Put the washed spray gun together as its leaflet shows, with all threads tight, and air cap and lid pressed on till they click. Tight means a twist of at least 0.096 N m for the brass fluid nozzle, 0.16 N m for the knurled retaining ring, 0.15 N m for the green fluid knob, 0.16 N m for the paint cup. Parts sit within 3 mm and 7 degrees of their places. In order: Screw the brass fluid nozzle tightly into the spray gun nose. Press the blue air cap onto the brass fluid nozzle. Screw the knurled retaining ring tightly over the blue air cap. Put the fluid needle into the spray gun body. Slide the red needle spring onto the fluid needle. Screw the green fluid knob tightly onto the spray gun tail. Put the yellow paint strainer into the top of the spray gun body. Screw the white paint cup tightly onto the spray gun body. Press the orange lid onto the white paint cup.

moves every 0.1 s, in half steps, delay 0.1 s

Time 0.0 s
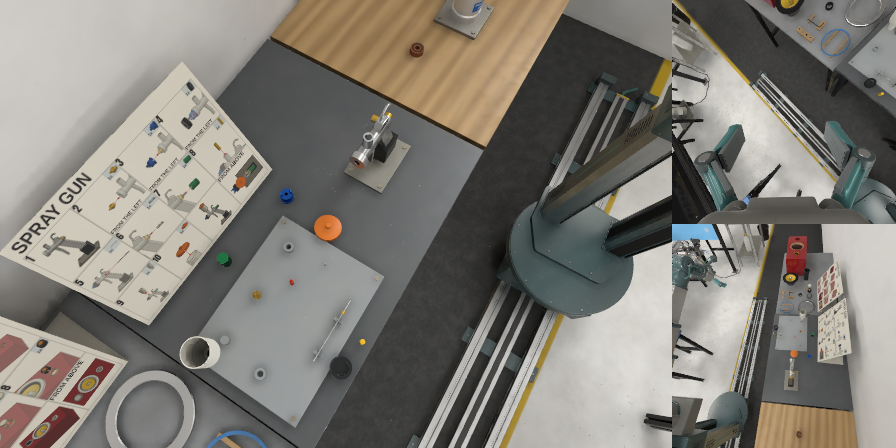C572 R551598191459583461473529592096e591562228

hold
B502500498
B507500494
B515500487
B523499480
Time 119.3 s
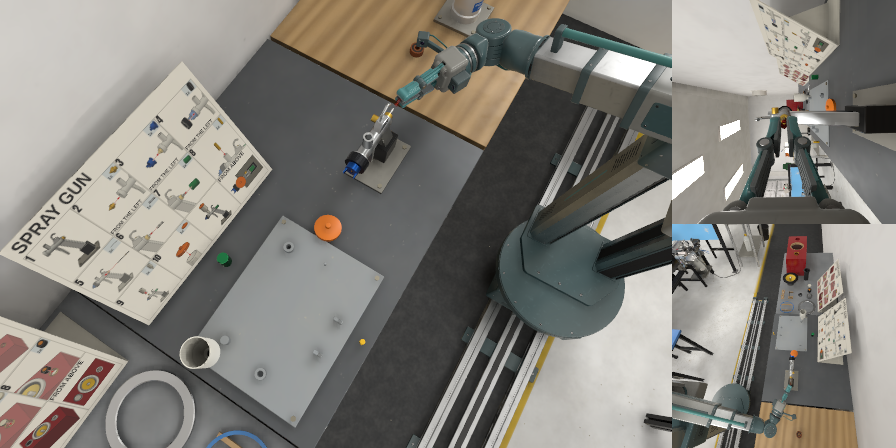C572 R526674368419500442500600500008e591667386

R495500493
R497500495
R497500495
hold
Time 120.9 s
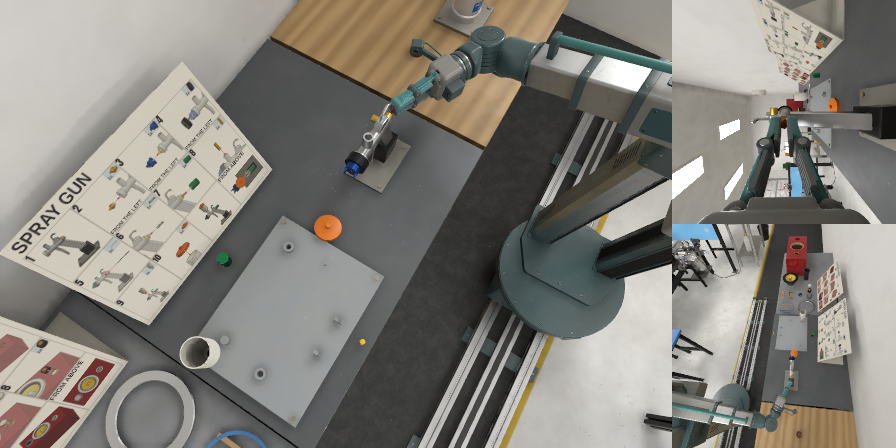C572 R523674364419500441500600500008e588667382

R499500496
R497500494
R495500491
R495500491
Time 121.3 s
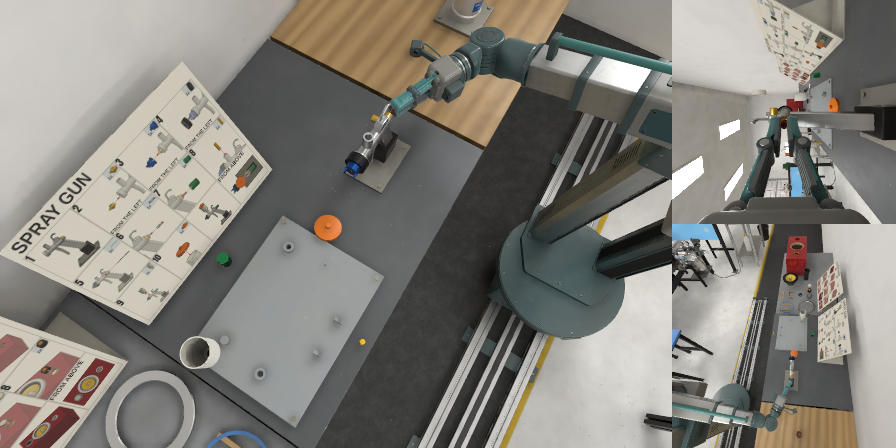C572 R523674363419500442500600500008e588667381

R495500491
R497500494
R497500495
hold
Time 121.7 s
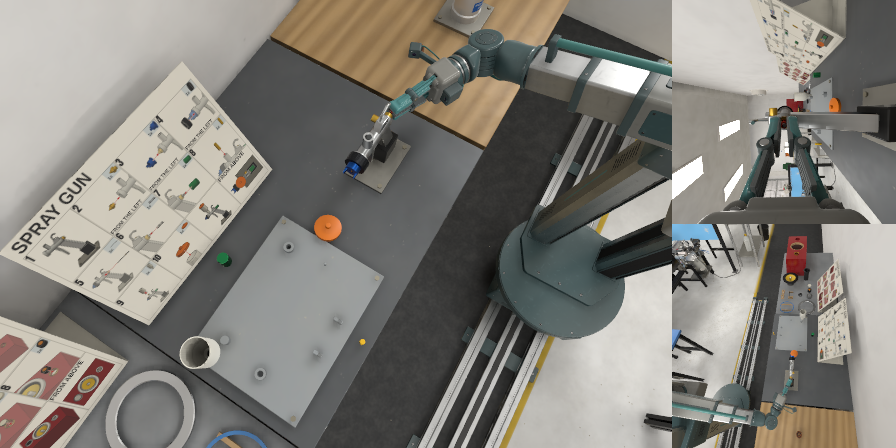C572 R522674362419500442500600500008e587667381

hold
R498500498500500500511
hold
hold
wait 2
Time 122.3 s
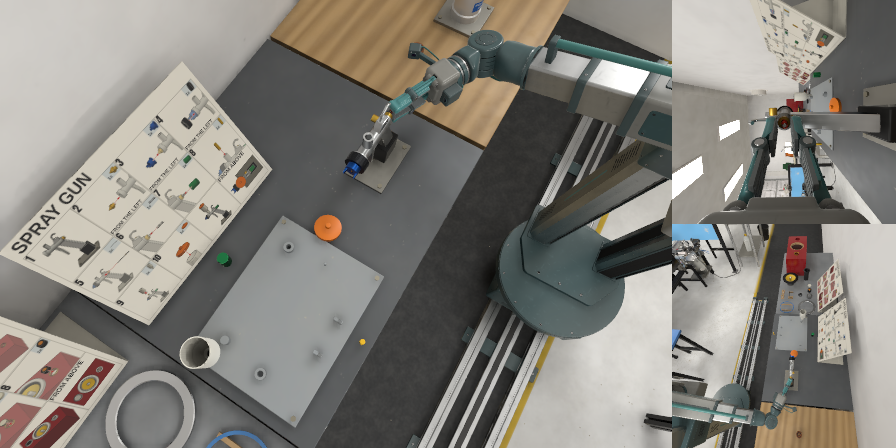C572 R522674361419500442500600500019e587667380

hold
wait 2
R505500505
R511498512502498500504
R526492516508494501500
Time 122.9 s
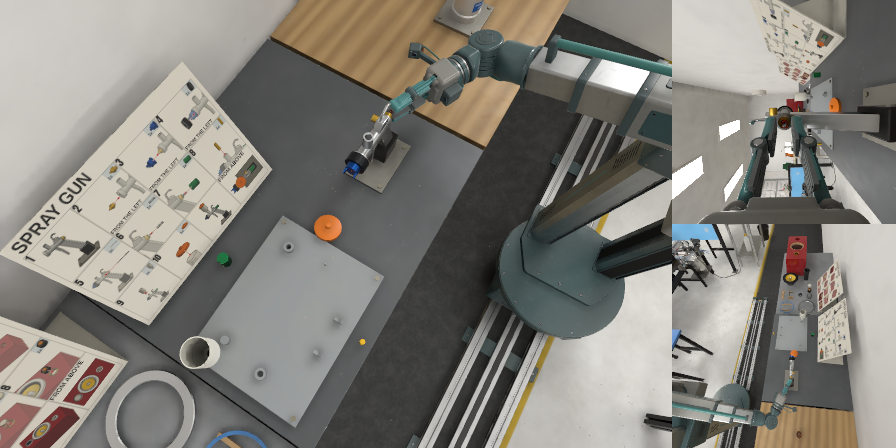C572 R523674362419500441500600500020e588667381

R538484515518490500500
R554470505532482502500
R564458491544472504504
R559448468556462506500
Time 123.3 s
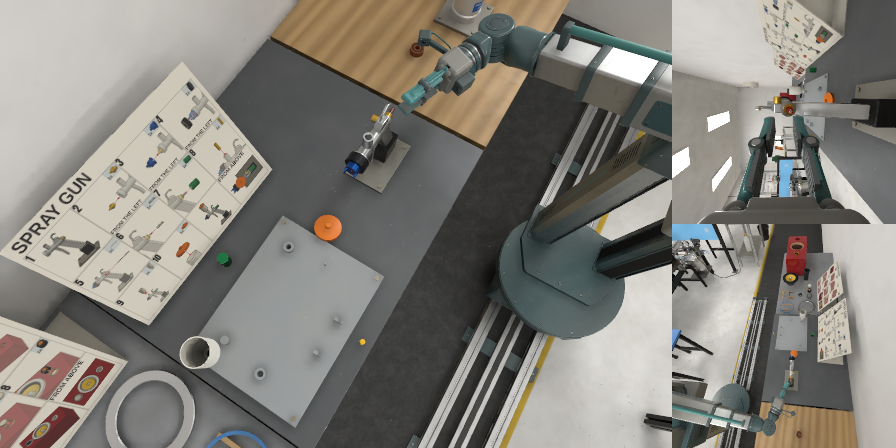C572 R531670363425509435498599516027e592659385

R546446446565456509504
R519450424569452512500
R492456410569448514503
R464464398565446515500
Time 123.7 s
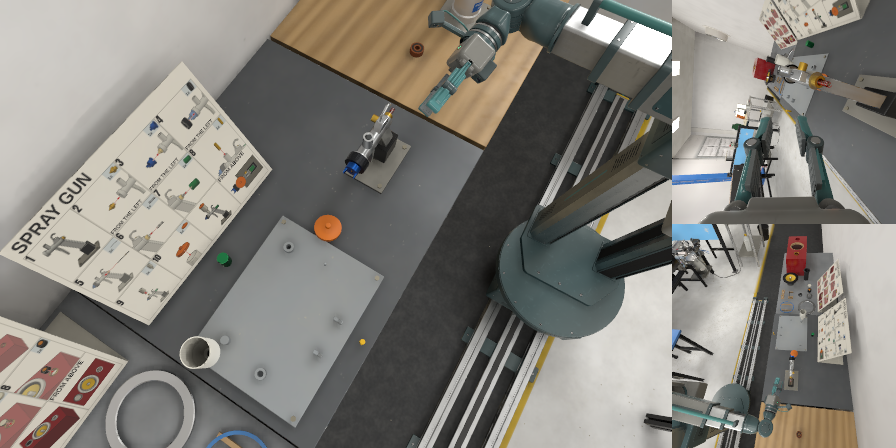C572 R536661352443534425483584551034e588640380

R440472393563446515503
R421482388558446516500
R407490388556446516500
R396498393555448514500
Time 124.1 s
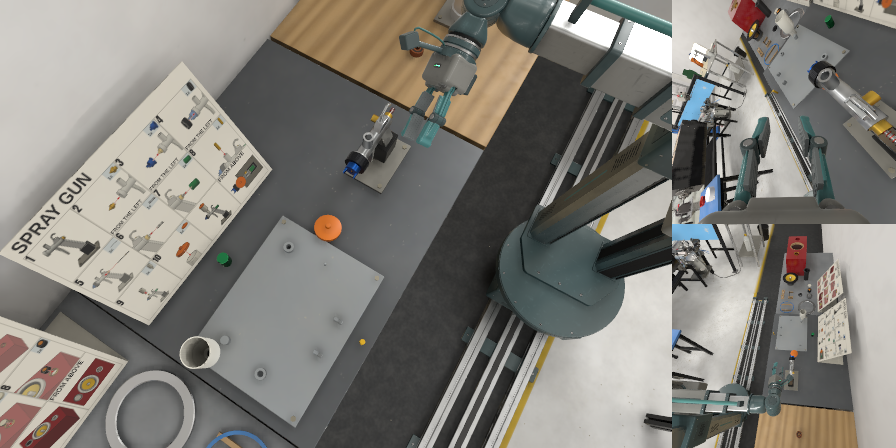C572 R524657333464557426456559568037e567626364

R391504398557452514500
R384512403561456514500
R381518409564460517504
R377524414566462517500
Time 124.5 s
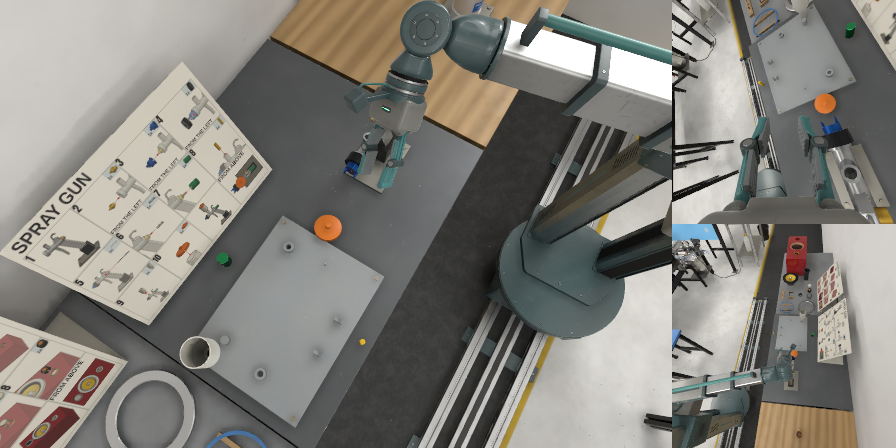C572 R501659314477581446430525567037e541616342

R374530420568464520500
R371536426567464524500
R368542431565462525504
R367550439559460524504
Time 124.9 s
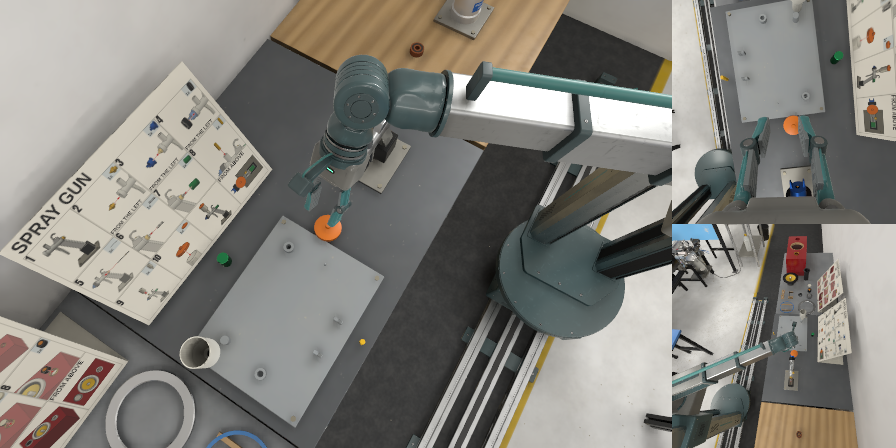C572 R482665302475593473417494555041e521614316

R366556445552456521497
R369566454540450514500
R372572464530446502500
R378584477522442487500
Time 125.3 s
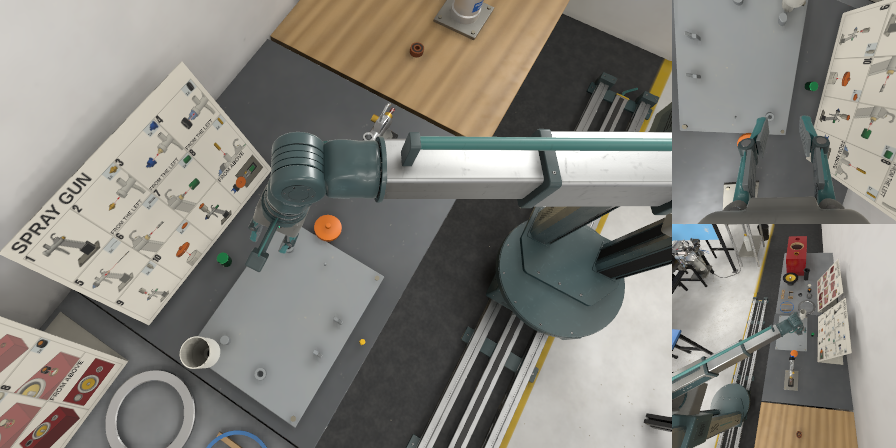C572 R459676293472596490406475525038e500622300

R383590488516442474500
R395594502517444466500
R410590512517450466500
R433576515516462474500
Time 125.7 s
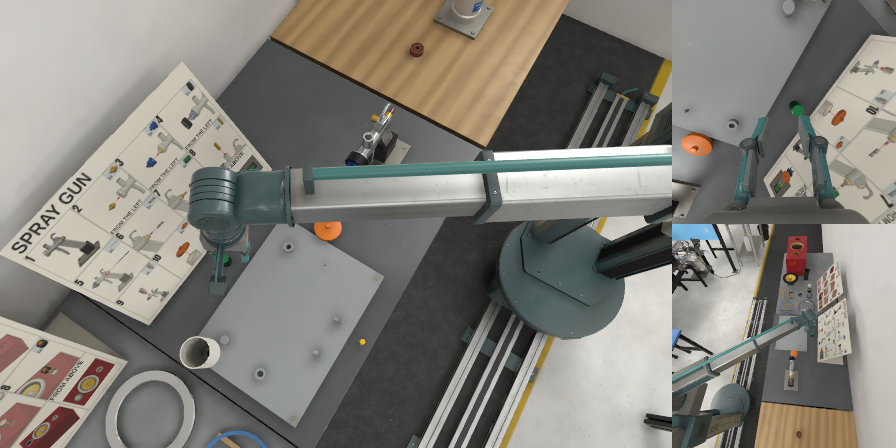C572 R438693293494600495401494486038e470634297

R454560514512474484500
R475538509507486491500
R487522504505494497500
R496508501
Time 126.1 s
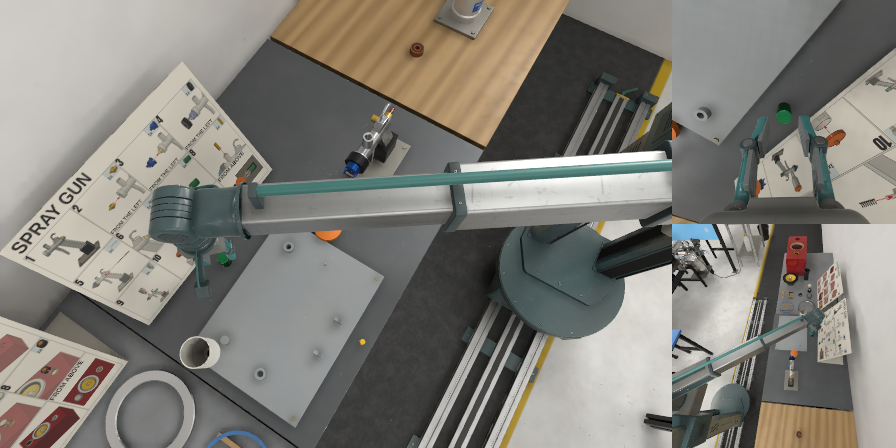C572 R434700294500600500403500478038e459642296

hold
R500500500500500500500
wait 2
R500504500
R502510502
R502520502500502500500
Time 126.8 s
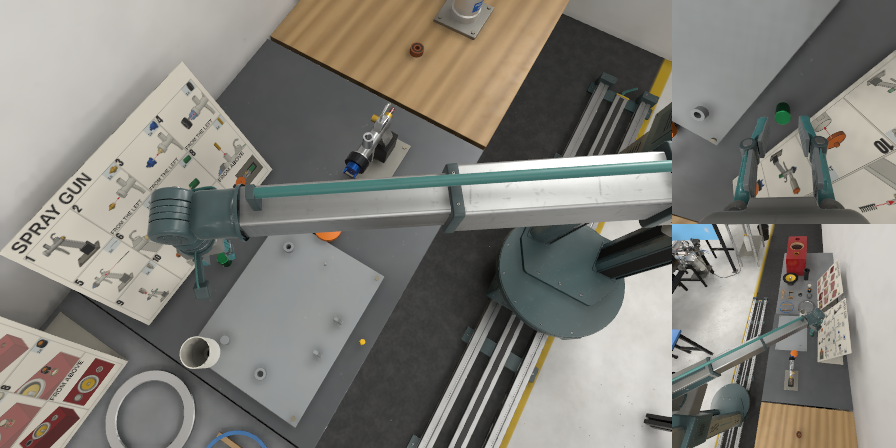C572 R434700294500600500403500477038e459642296

R502528502
R502532502500504500500
R502534502
R502530502
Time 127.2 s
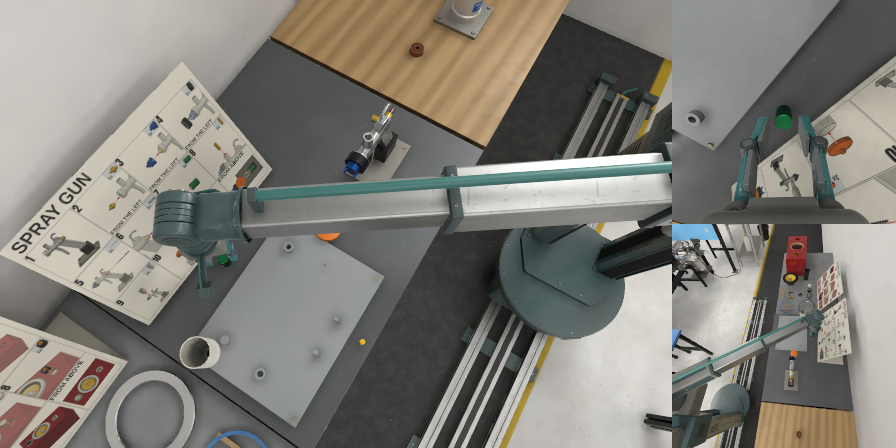C572 R434705295500600500402500479038e459647296

R500524500
hold
R500506500
R500502500
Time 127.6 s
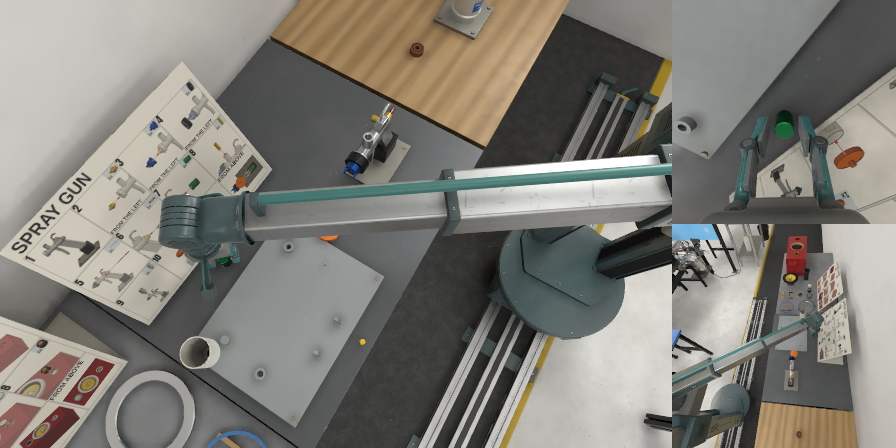C572 R434709295500600500402500479038e459650296

R500502500500500500462
hold
hold
hold
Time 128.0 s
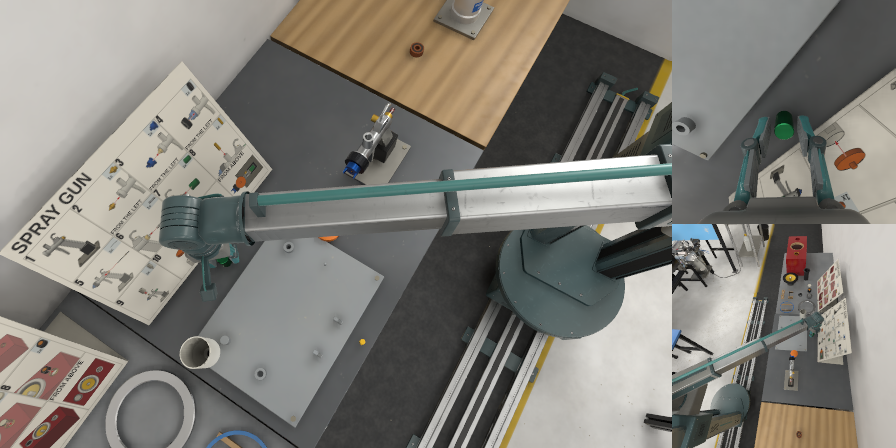C572 R434709295500600500402500479025e459650296

hold
hold
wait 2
R500492500500498500500
R502480500
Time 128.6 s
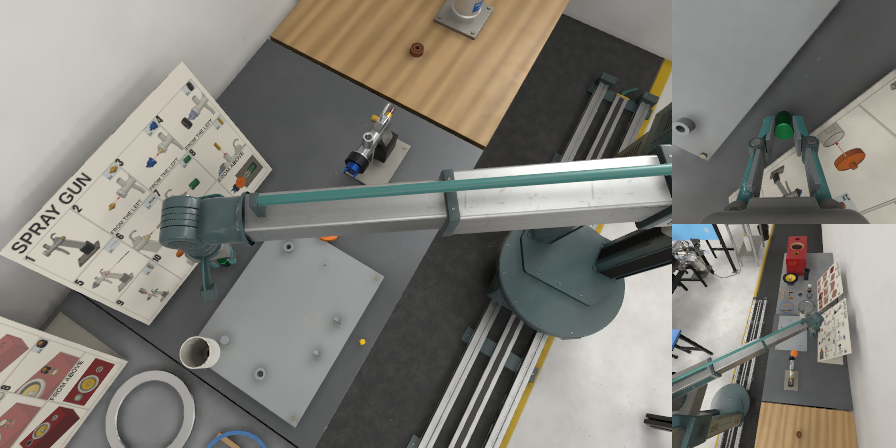C572 R434709295500600500402500479023e459650296

R504458503495492505500
R507436507494486513500
R516410518492476525500
R528394528495468536500
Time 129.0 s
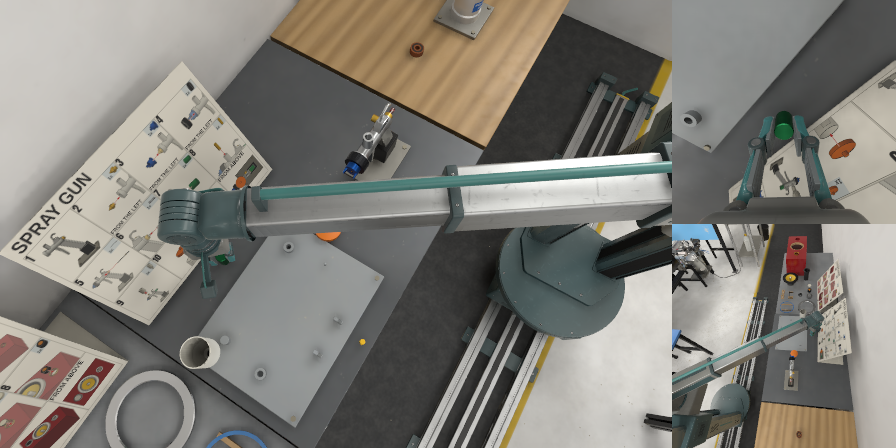C572 R435701295496600498404495474023e464641299

R544386545498462542500
R561386557500458540500
R575392571496456526500
R588402579490454511500
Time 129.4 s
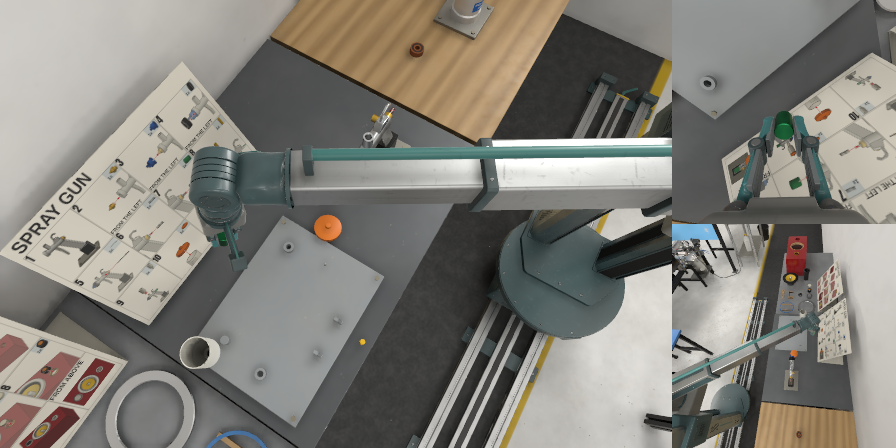C572 R444680305473596491418472450023e485626310

R595412586480452497500
R603422589471450492500
R606428592461448493500
R610436594454446496500
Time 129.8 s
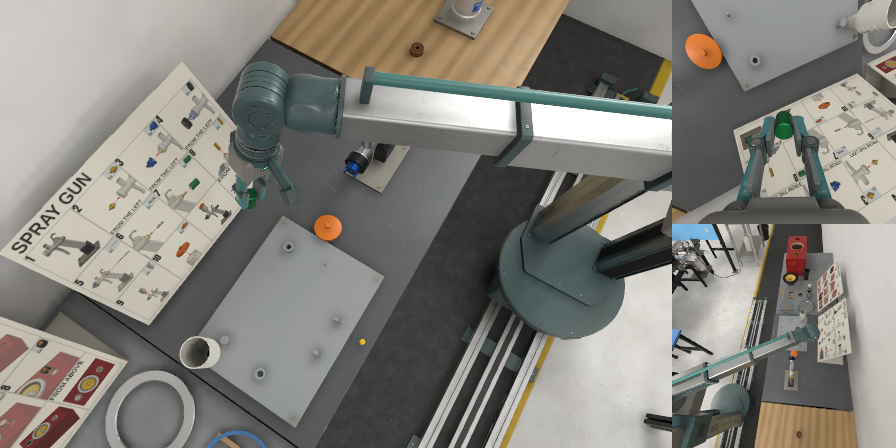C572 R459667318479594474432466435023e498614334

R612442596449448503500
R614448599446450513500
R615454599446454523500
R617460601449458531500
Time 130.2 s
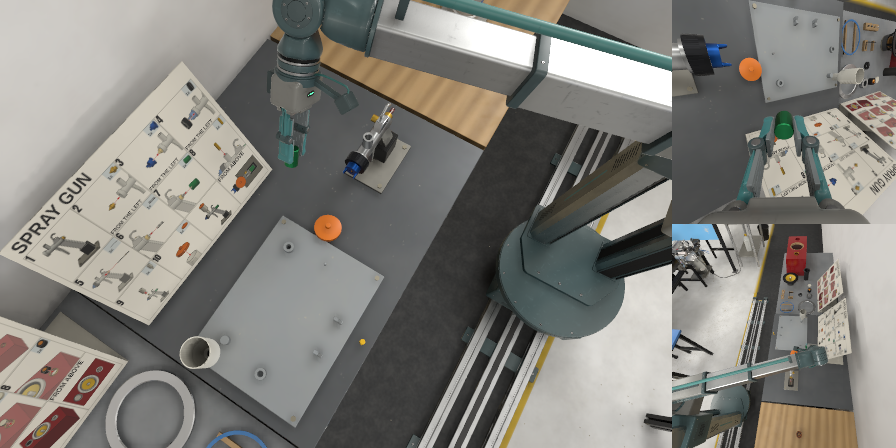C572 R479656335488581443455444430023e511613364

R617468601458466543500
R617476603465472552500
R617486601469476560500
R615496599475480567500
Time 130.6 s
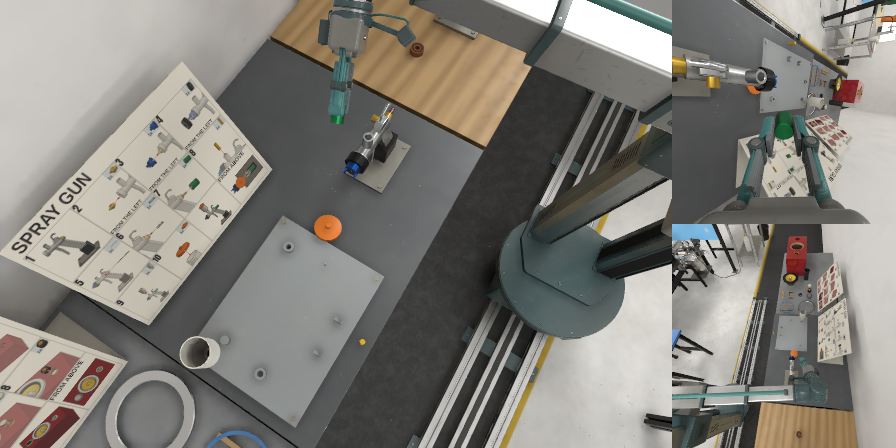C572 R499651353484560422487420441023e534619389

R610510592478484574500
R604522583481490580500
R589538569484494585500
R573554553488498587500
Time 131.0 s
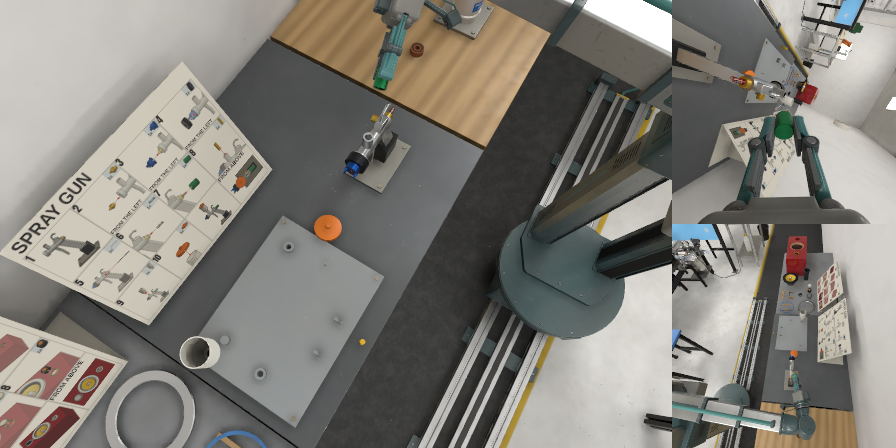C572 R518653369469538413529416453023e558634405

R550570531492504588500
R532580515496508584500
R514578498498510572500
R502570488500510559500
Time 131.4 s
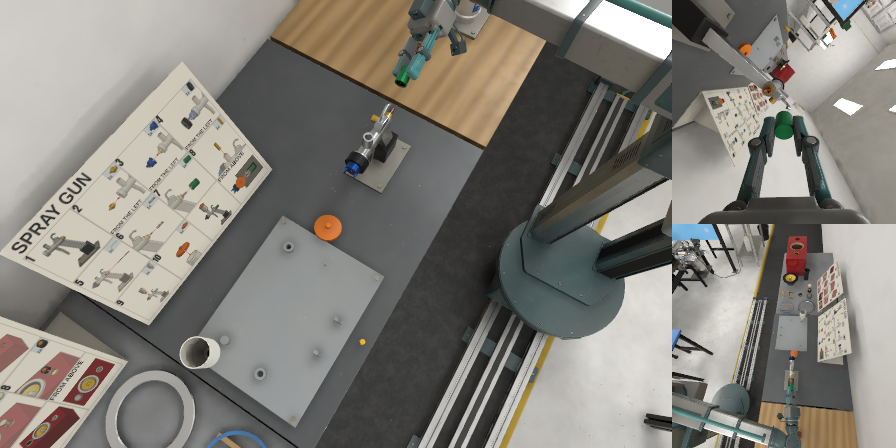C572 R527665374454512412567440456023e572657407

R496550483502508541500
R494532485503506525500
R495516489
hold
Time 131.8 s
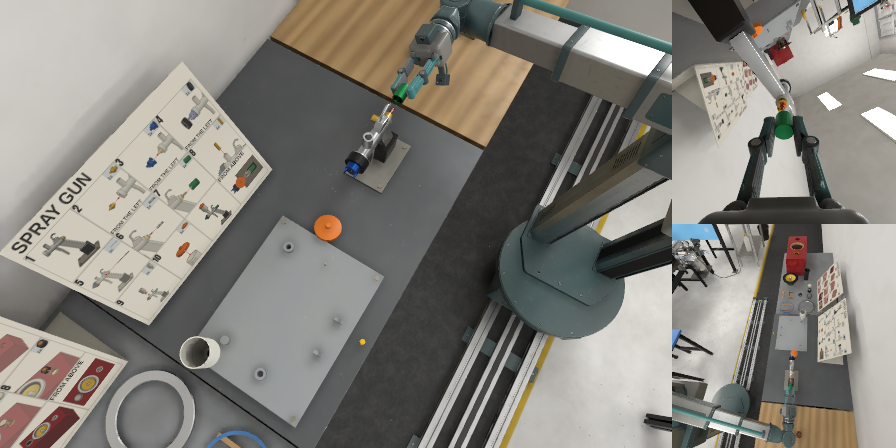C572 R526673372448501415577457453023e574667404

hold
hold
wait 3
R498500498
R499500496
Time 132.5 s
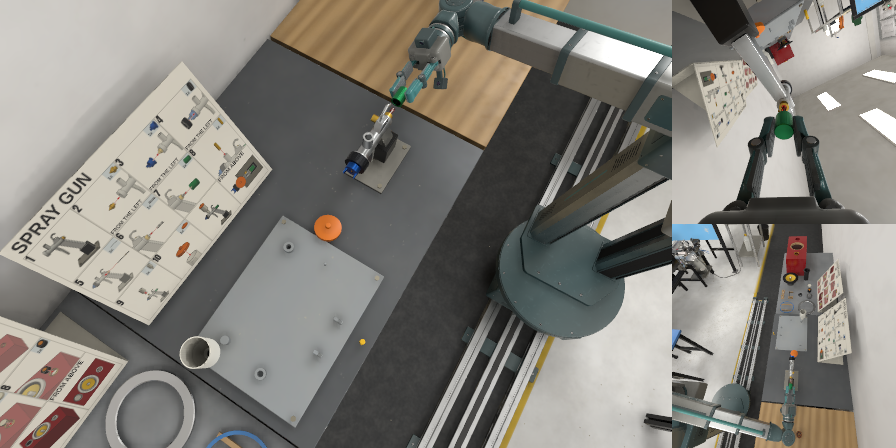C572 R526674371448501415577457453023e574667404

R497502494
R495502491
R493502489498502502500
R494502487
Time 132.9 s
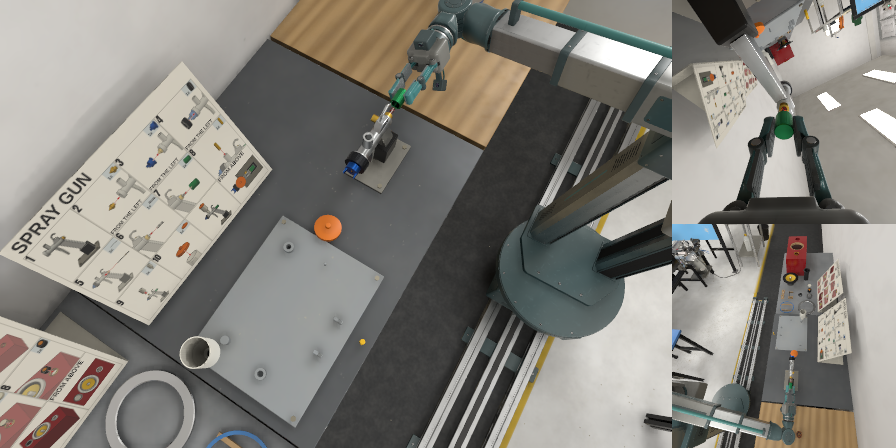C572 R525674370448500415577458453023e573667403

R494502487
R493500489500500500500
R493500489
R493500489
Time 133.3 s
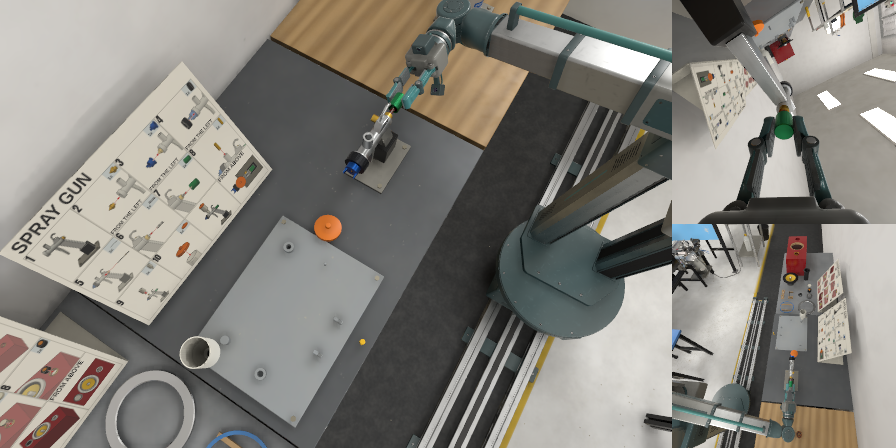C572 R524674368447500415577458452023e572668401

R492500487
R492500487
R491500489
R493500489
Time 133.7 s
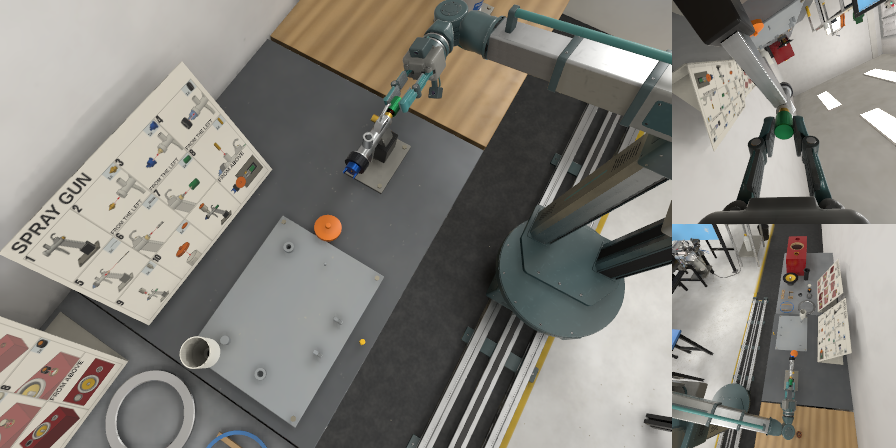C572 R523674365447500415577458452023e571668399

R495500491
R497500494
R497500495
hold
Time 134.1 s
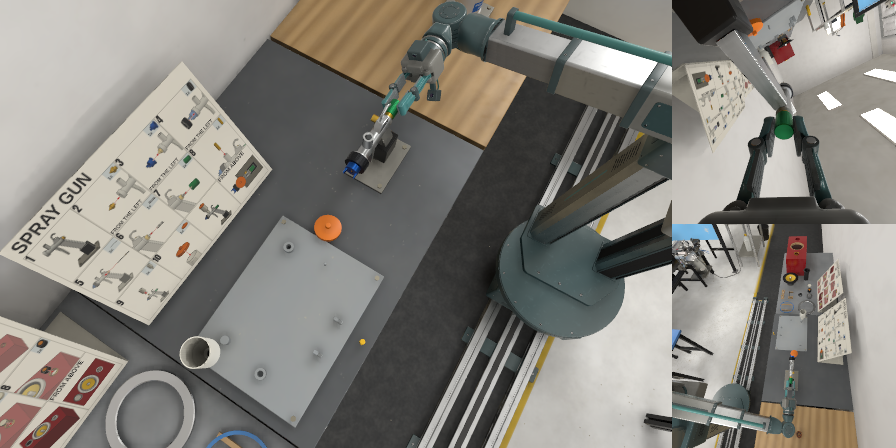C572 R522674364447500415577458452023e571668398

R499500496
R499500496
R497500495
R497500495
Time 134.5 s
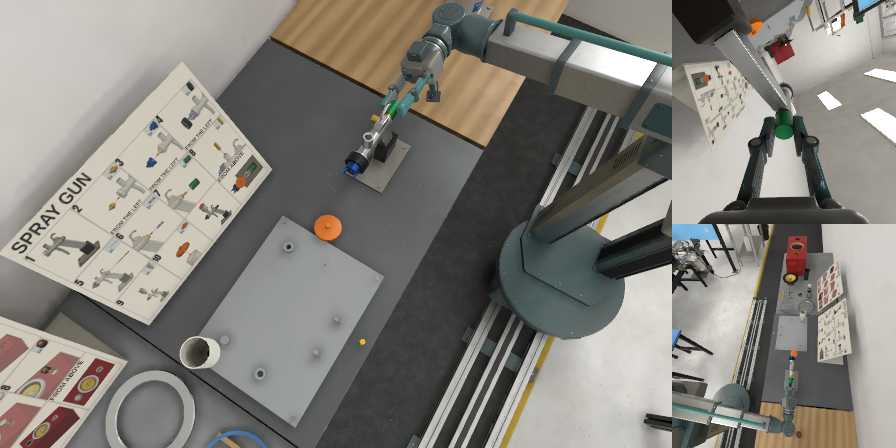C572 R521674363447500415577458452023e570668397

R497500495
hold
R500500500
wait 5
R498500498477500462500
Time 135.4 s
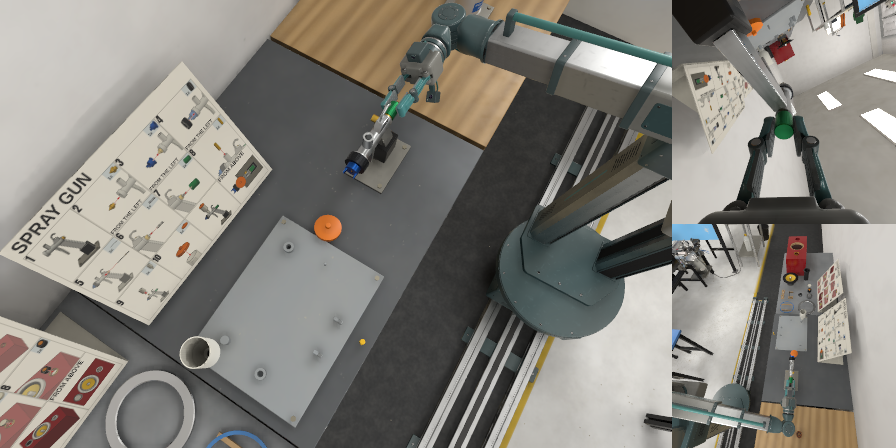C572 R521674363447500415577458452023e570668397

R496500497454500425500
R497500495437500398500
R496500497432500392500
R496500497431500389500
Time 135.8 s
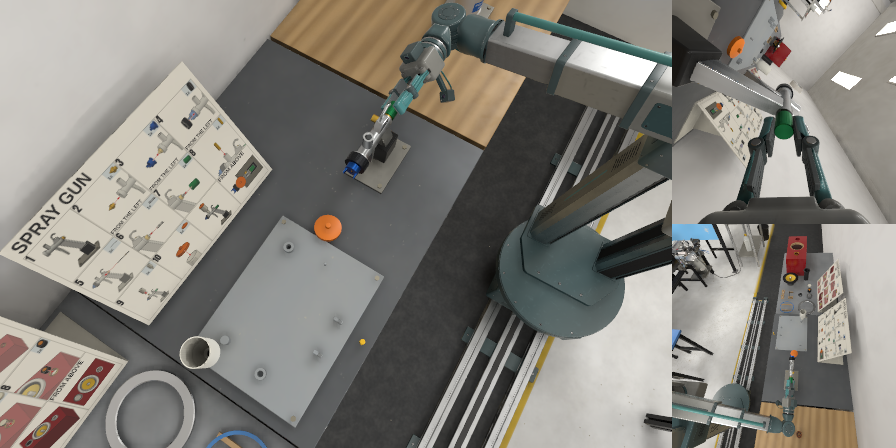C572 R521674363447500415537410477023e570668397

R496500497429500387500
R496500497429500387500
R496500497429500387500
R496500497431500389500
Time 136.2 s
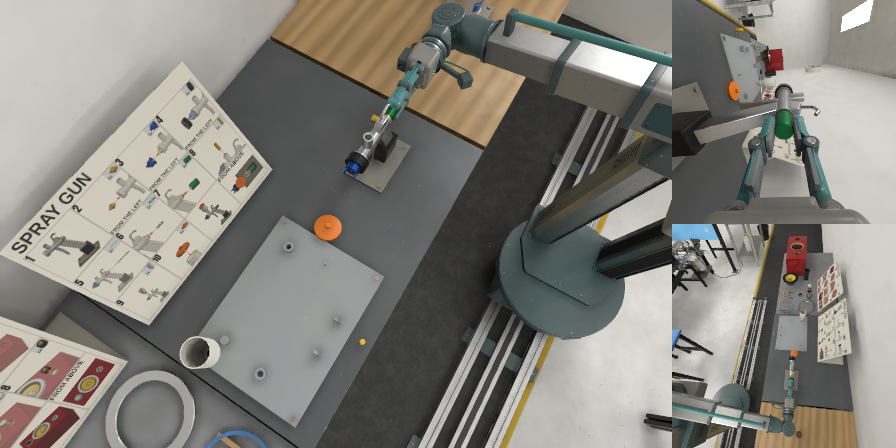C572 R521674363448500415479403513023e570668397

R496500497431500389500
R496500497431500389500
R496500497429500387500
R496500497429500387500
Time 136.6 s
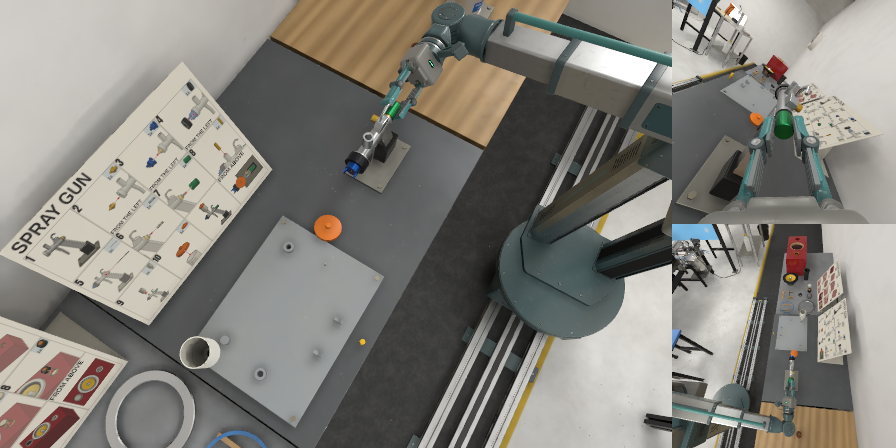C572 R521674363448500415427448545023e570668397

R496500497429500387500
R497500495431500389500
R497500495431500389500
R497500495431500387500
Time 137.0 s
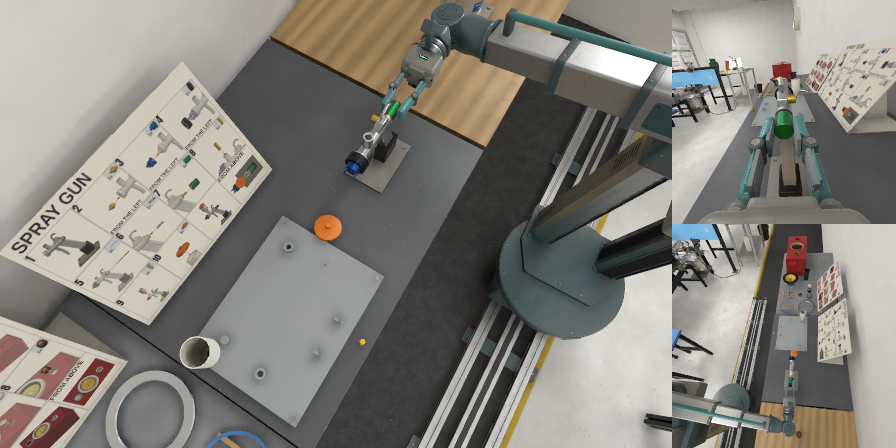C572 R521674363448500415417524551023e570668397

R497500495429500387500
R497500495429500387500
R497500495431500387500
R497500495431500387500
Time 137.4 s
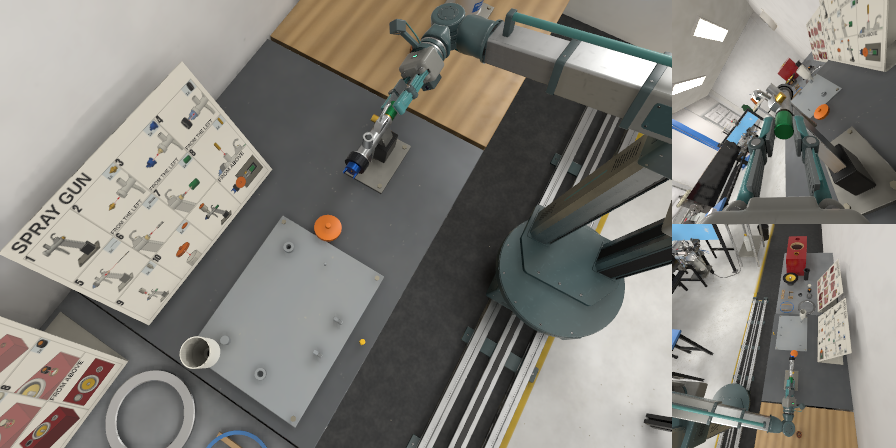C572 R521674363448500415457586526023e570668397

R497500495434500394500
R497500495454500425500
R497500495475500460500
hold
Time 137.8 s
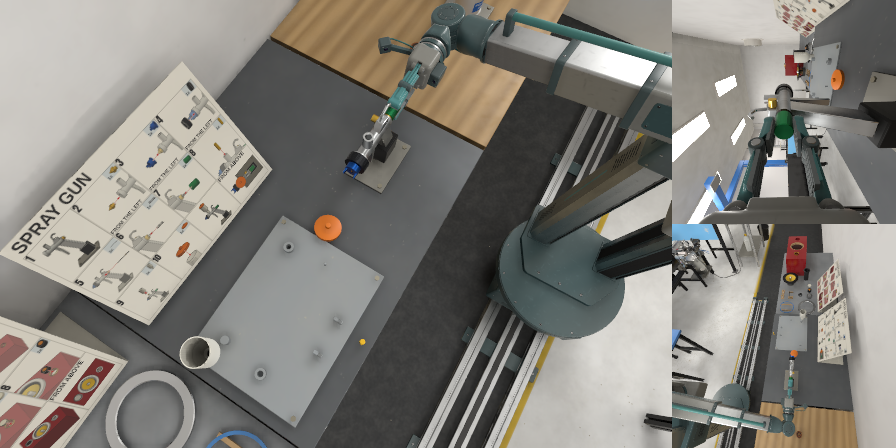C572 R521674363448500415503600498023e570668397

hold
hold
R500500500
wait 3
R500500498500500500514
R500500498500500500512
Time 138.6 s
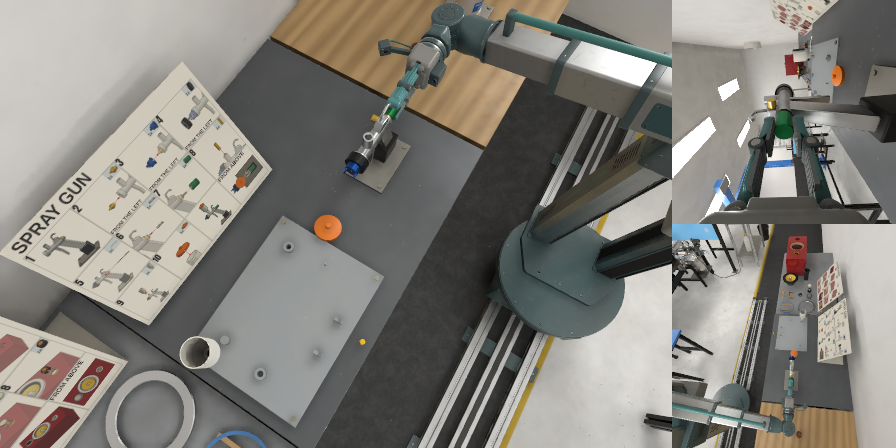C572 R521674363448500415505600497023e570668397

hold
hold
R500500502502500502500
R498500500520500531500
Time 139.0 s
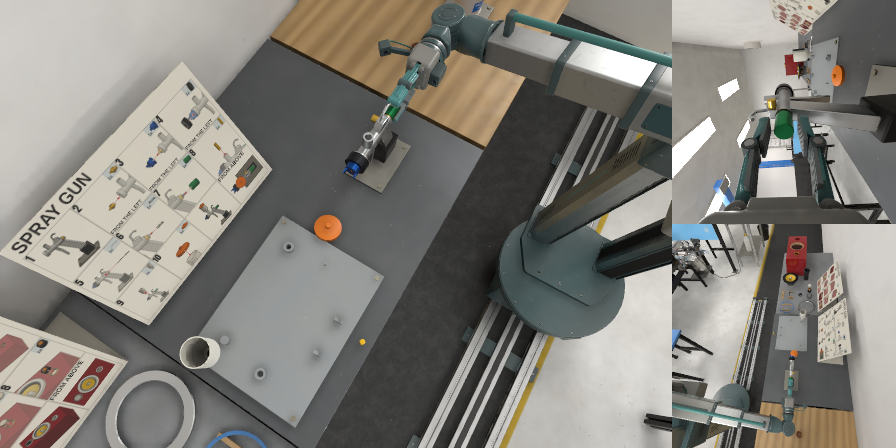C572 R521674363448500415504600497035e570668397

R498500498543500569500
R498500498561500597500
R498500500569500611500
R500500500571500615500
